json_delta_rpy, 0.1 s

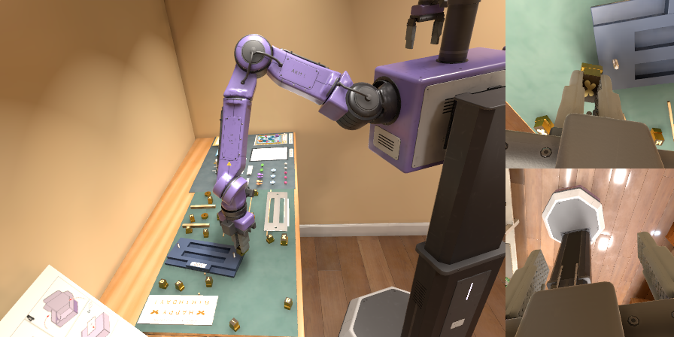R 376 -195 498, 0 0 -100, 0 -100 0, 94. L 79 597 85, 1 -1 -100, 81 59 0, 15. Base. Camera -594 673 729, 85 -18 -50, -26 -96 -11

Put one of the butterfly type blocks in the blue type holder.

{"left": {"position": {"x": 11.8, "y": 23.0, "z": 0.1}, "rotation": {"roll": 0.2, "pitch": 0.4, "yaw": -10.1}, "grip": 0.00}}
